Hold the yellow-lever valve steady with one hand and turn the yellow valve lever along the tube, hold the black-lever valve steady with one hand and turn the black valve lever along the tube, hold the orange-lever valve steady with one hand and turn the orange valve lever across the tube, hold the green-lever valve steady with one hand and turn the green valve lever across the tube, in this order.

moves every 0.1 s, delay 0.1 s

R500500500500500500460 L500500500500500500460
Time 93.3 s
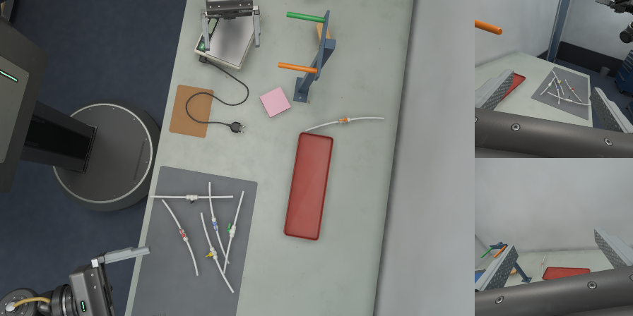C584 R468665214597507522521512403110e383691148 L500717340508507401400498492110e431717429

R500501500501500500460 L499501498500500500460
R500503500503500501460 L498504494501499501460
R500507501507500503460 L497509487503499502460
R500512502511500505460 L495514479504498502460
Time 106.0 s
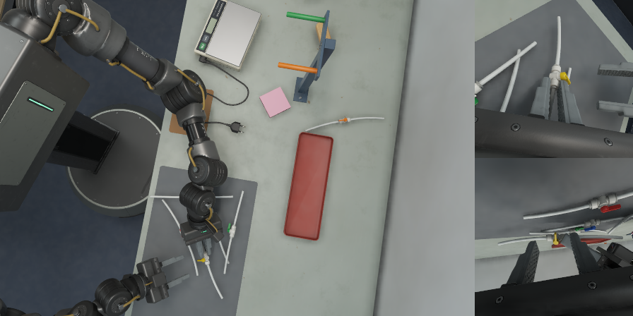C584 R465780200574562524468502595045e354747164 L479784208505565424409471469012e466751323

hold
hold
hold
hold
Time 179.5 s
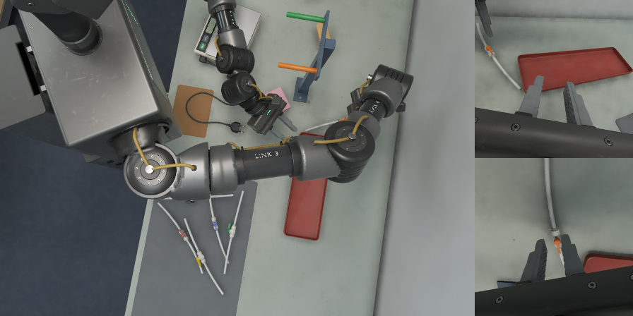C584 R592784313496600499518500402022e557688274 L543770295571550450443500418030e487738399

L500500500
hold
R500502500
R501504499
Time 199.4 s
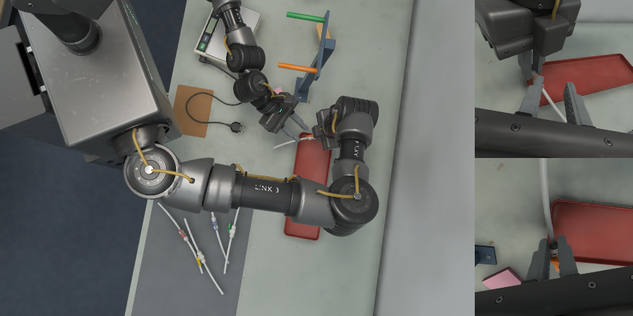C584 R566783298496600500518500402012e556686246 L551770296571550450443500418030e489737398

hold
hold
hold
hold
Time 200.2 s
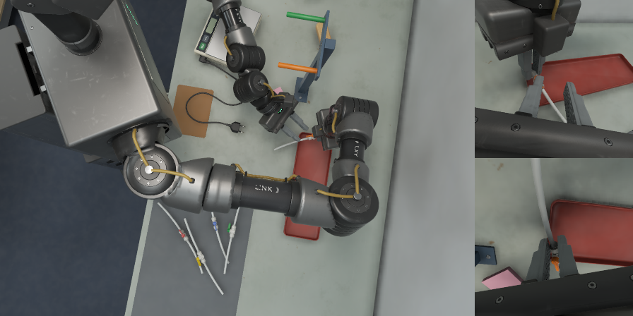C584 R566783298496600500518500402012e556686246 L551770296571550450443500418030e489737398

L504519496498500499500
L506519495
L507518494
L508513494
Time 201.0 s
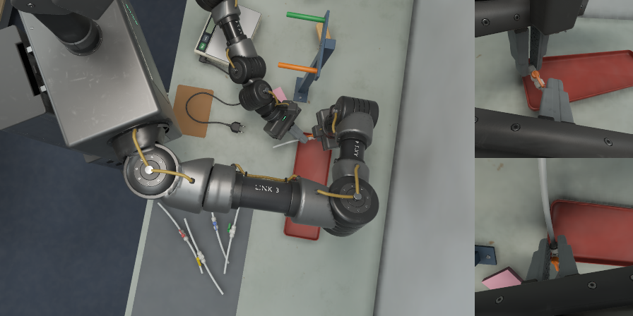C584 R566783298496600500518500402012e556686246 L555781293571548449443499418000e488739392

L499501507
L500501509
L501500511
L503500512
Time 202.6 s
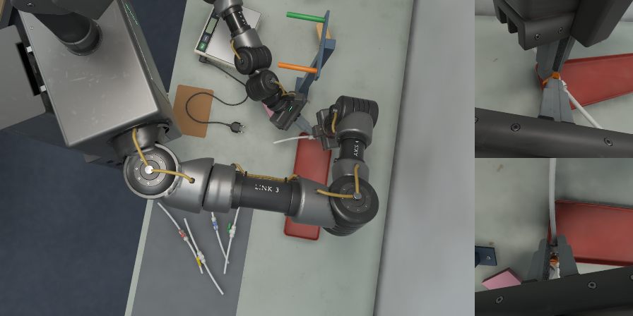C584 R566784298497600499517500401012e556686246 L560780300571548449443499418000e488738397

hold
hold
hold
hold
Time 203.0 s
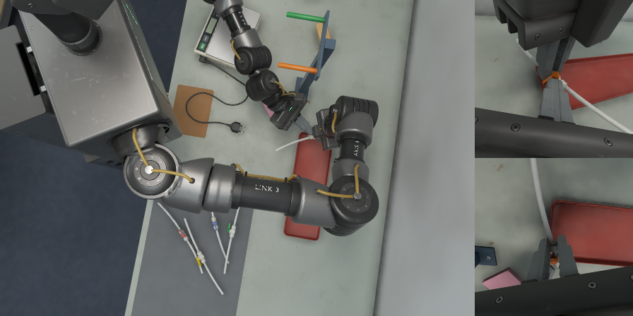C584 R566784298497600499517500401013e556686246 L560780300571548449443499418000e488738397

hold
hold
hold
hold
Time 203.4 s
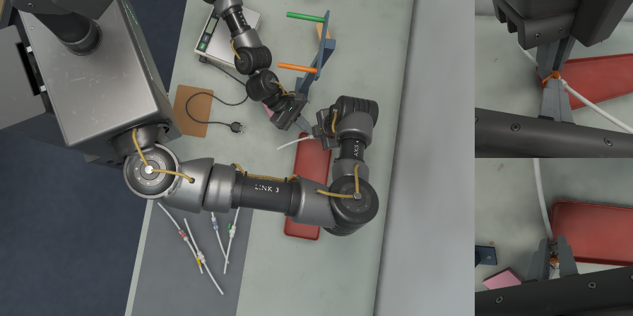C584 R566783298496600500517500401012e556686246 L560780300571548449443499418000e488738397

hold
hold
hold
hold
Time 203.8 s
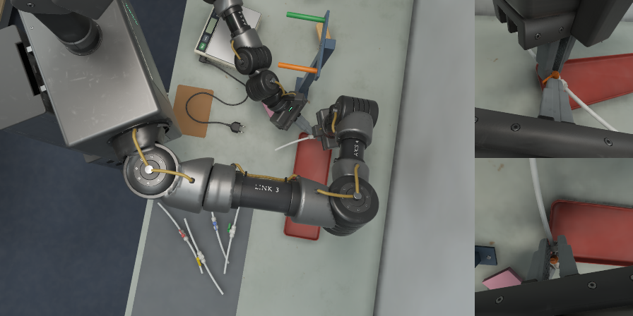C584 R566783298496600500517500401012e556686246 L560780300571548449443499418000e488738397

hold
hold
hold
hold
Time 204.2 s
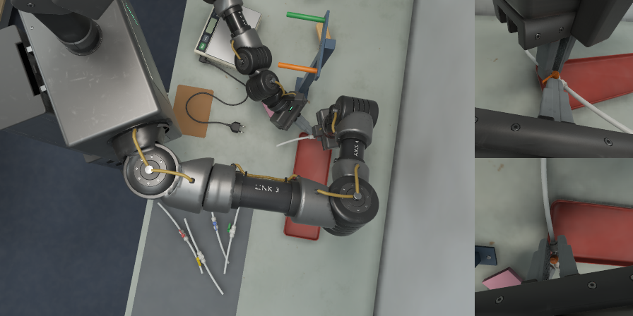C584 R566783298496600500517500401013e556686246 L560780300571548449443499418000e488738397

hold
hold
hold
hold
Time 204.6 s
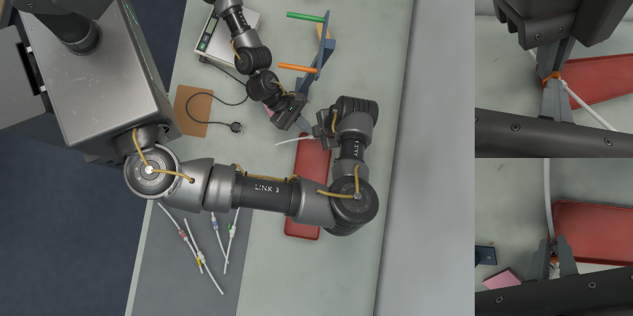C584 R566783298497600500517500401012e556686246 L560780300571548449443499418000e488738397

hold
hold
hold
hold
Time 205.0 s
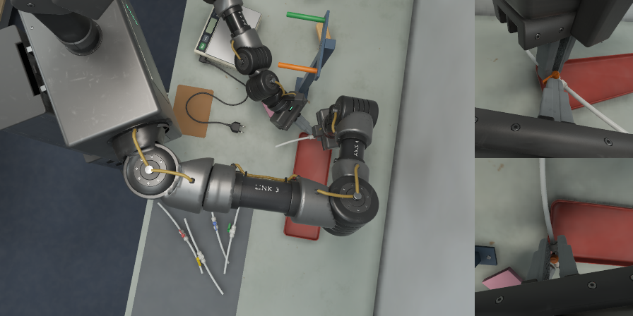C584 R566783298496600500517500401012e556686246 L560780300571548449443499418000e488738397

hold
hold
hold
hold
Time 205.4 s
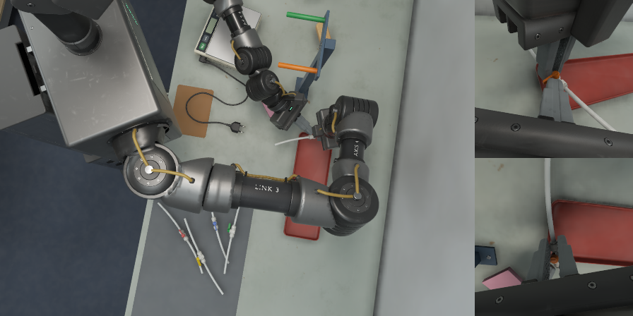C584 R566783298496600500517500401012e556686246 L560780300571548449443499418000e488738397

hold
hold
hold
hold
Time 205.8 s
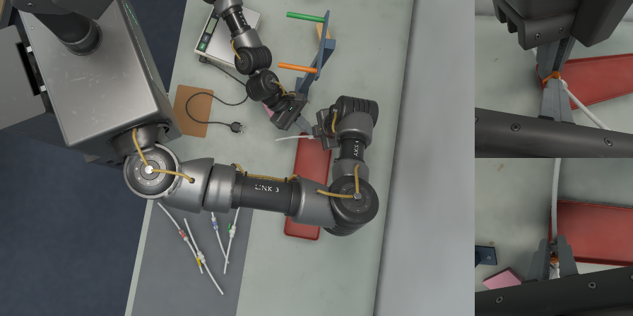C584 R566783298496600500517500401012e556686246 L560780300571548449443499418000e488738397

hold
hold
hold
hold
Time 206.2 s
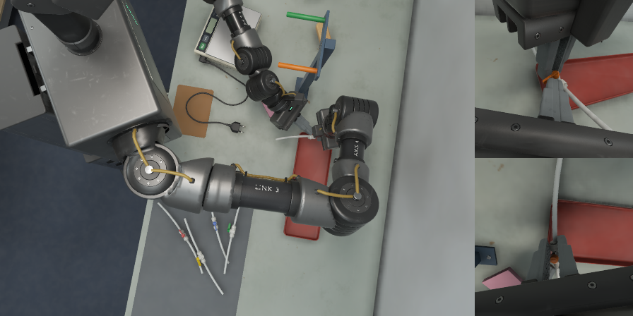C584 R566783298497600500517500401012e556686246 L560780300571548449443499418000e488738397

hold
hold
hold
hold
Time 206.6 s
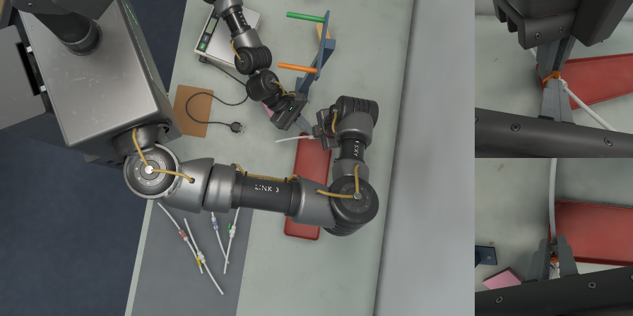C584 R566783298496600500517500401012e556686246 L560780300571548449443499418000e488738397

hold
hold
hold
hold
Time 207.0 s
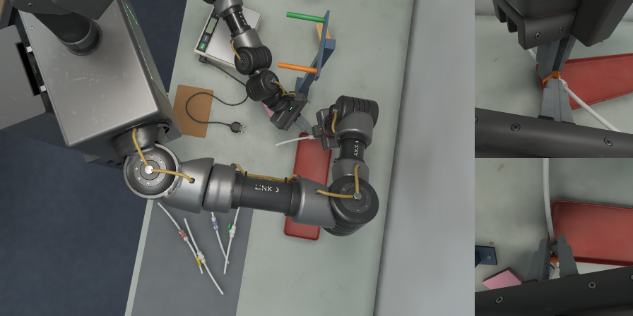C584 R566783298496600500517500401012e556686246 L560780300571548449443499418000e488738397

hold
hold
hold
hold
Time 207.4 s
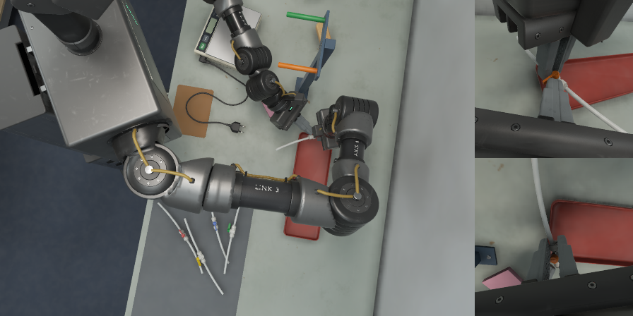C584 R566783298496600500517500401012e556686246 L560780300571548449443499418000e488738397

hold
hold
hold
hold
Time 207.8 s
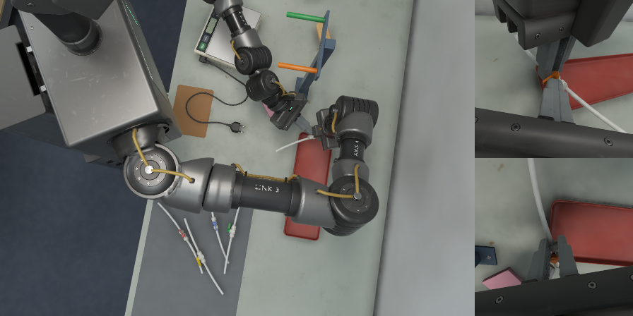C584 R566783298496600500517500401012e556686246 L560780300571548449443499418000e488738397

hold
hold
hold
hold
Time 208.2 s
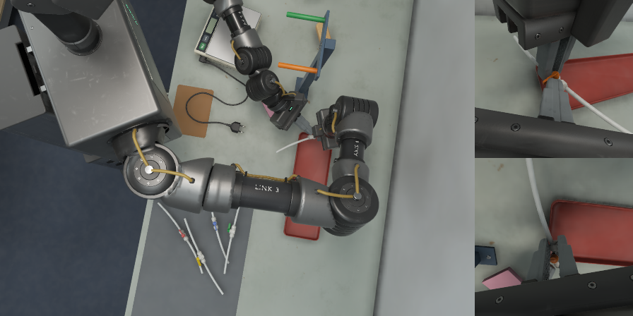C584 R566783298496600500517500401012e556686246 L560780300571548449443499418000e488738397

hold
hold
hold
hold
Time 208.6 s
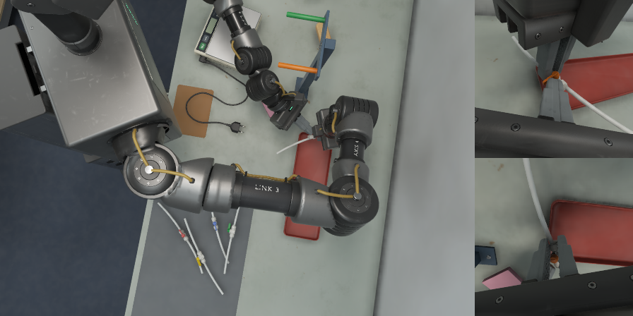C584 R566783298496600500517500401012e556686246 L560780300571548449443499418000e488738397

hold
hold
hold
hold
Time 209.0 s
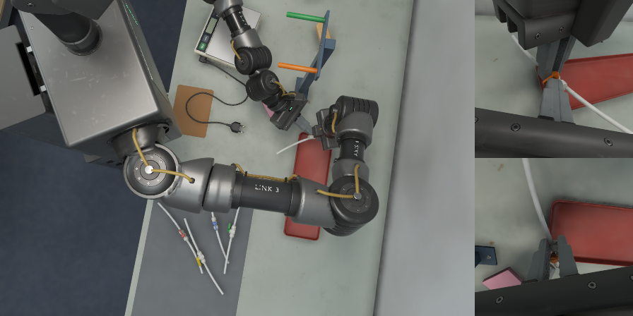C584 R566783298496600500517500401012e556686246 L560780300571548449443499418000e488738397

hold
hold
hold
hold
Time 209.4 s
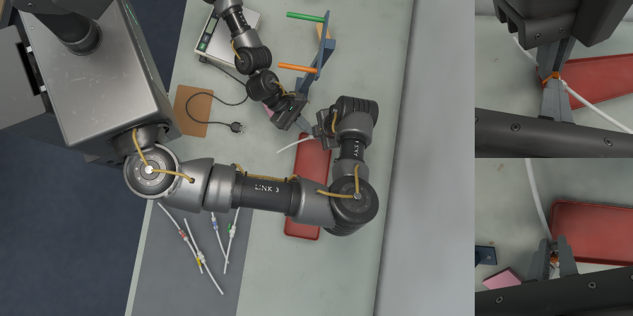C584 R566783298496600500517500401012e556686246 L560780300571548449443499418000e488738397

hold
hold
hold
hold
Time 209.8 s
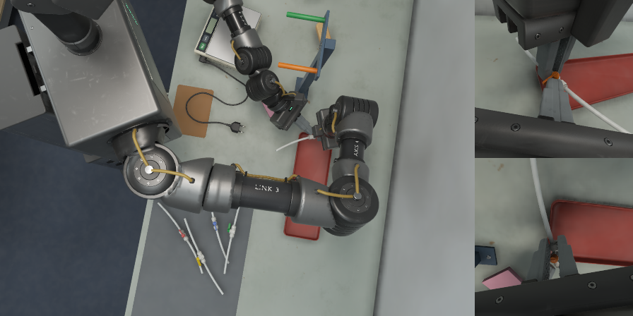C584 R566783298496600500517500401012e556686246 L560780300571548449443499418000e488738397

hold
hold
hold
hold
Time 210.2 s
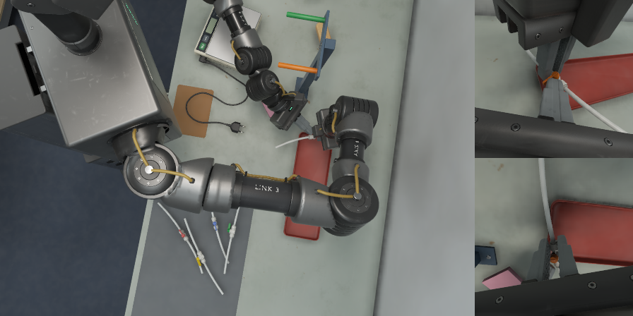C584 R566783298496600500517500401012e556686246 L560780300571548449443499418000e488738397

hold
hold
hold
hold
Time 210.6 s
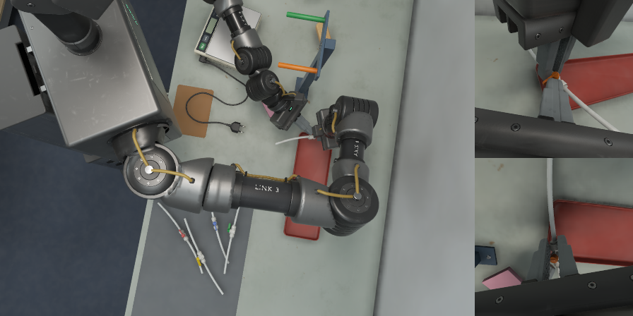C584 R566783298496600500517500401012e556686246 L560780300571548449443499418000e488738397

hold
hold
hold
hold
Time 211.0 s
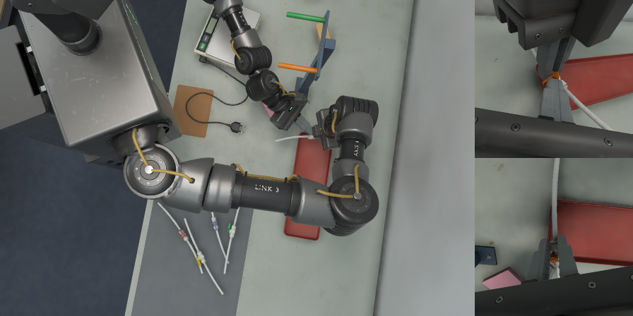C584 R566783298496600500517500401012e556686246 L560780300571548449443499418000e488738397

hold
hold
hold
hold
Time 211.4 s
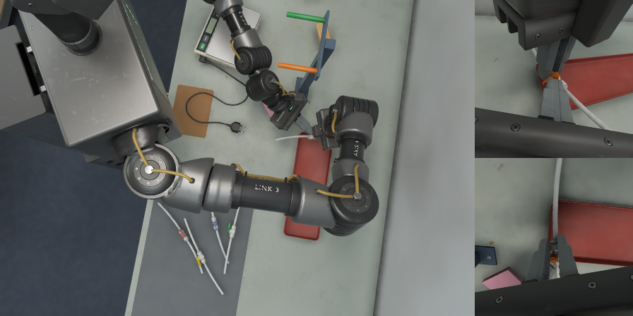C584 R566783298496600500517500401012e556686246 L560780300571548449443499418000e488738397

hold
hold
hold
hold
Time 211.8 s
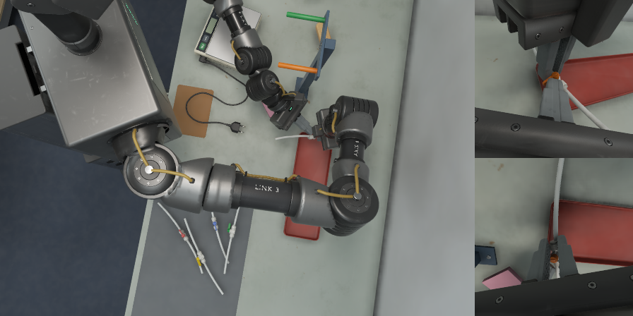C584 R566783298496600500517500401012e556686246 L560780300571548449443499418000e488738397

hold
L498499500
L495498500
L494497501
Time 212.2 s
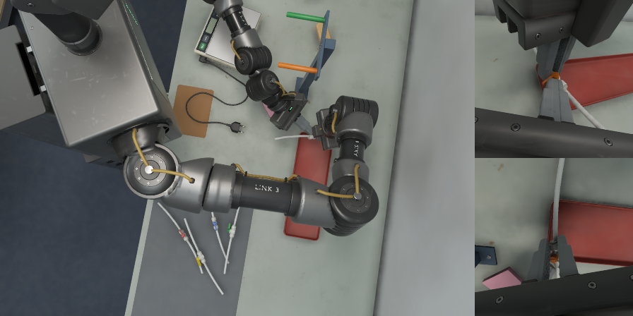C584 R566783298496600500517500401012e556686246 L560780300571548449443499418000e488738397

R501500500 L494496503
R505500503 L493492504
R512500508 L490490506
R523500515501500500500 L486488507
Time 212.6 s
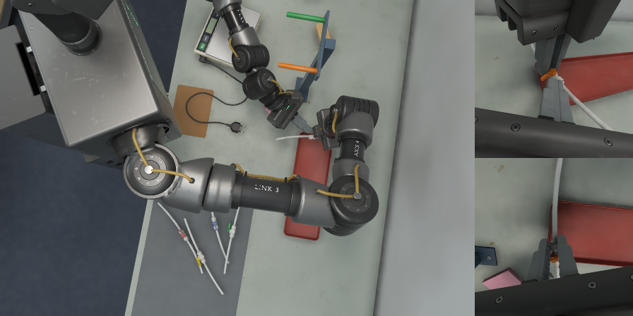C584 R567783298496600500517500401012e556686247 L557779301571548449443499418000e488737399

R533500520 L483488507
R539500524502500500500 L480489504
R540502525503500500500 L479491503
R538508523504500500500 L481493500
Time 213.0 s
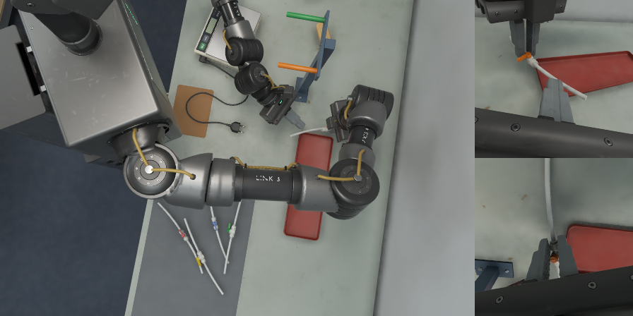C584 R579784305496600501517502402012e557686256 L551774303571548449443499418000e487737404

R534514521504500500500 L485494499
R524520514503500500500 L491497499
R513523508503500499500
R505520503 L499500500
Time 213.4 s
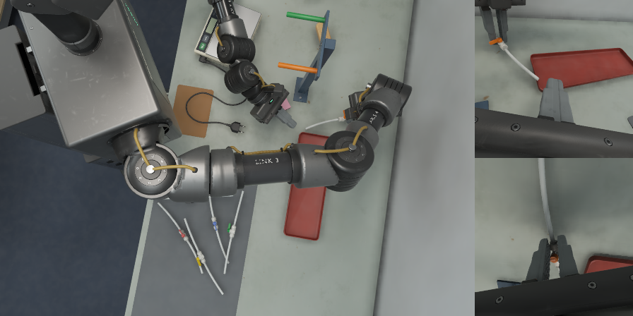C584 R591787313495600505517506402012e557691270 L545772303571548449443499418000e486738406

R501513500502500500500
hold
R499502500
R500500501
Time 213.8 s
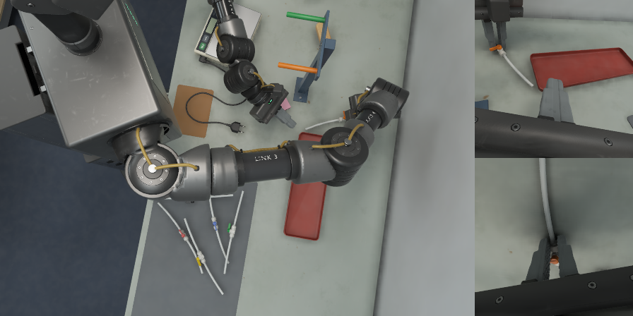C584 R593794314495600508517509402012e556696272 L544772303571548449443499418000e486738406

hold
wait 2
R500500500500500500510
R500500500500500500507
hold
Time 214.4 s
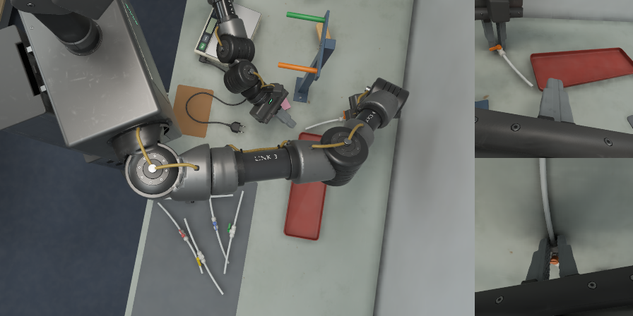C584 R593794314495600508517509402012e556696272 L545772303571548449443499418000e486738406

hold
R500497500
R500492500
R501484500
